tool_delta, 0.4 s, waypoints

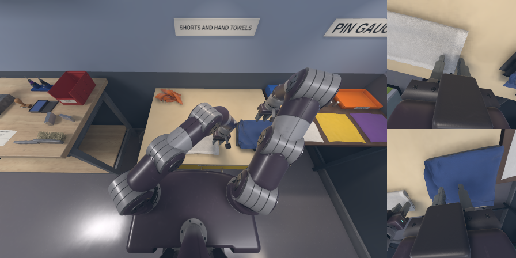R 408 633 469, 4 99 10, 100 -4 1, 34. L 150 761 372, -13 99 0, 99 13 0, 34. Base. Head 0 58. Camera 1606, 0 85 53, 100 0 0

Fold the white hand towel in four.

R500504499499500500500 L500509506501500499500 B500500500
